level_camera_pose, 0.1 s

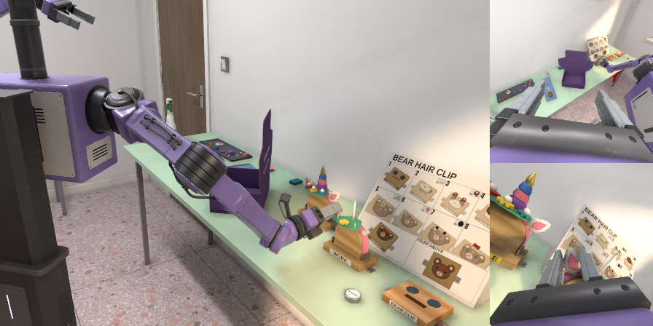R 262 526 1051, 85 -13 51, 25 -75 -61, 31. L -549 10 1443, 88 46 -5, -13 15 -98, 94. Base. Camera 647, 0 34 94, 100 0 0
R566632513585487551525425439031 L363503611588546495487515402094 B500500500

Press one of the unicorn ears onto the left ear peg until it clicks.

R567633511586489550526425439000 L364502610588547495486515402094
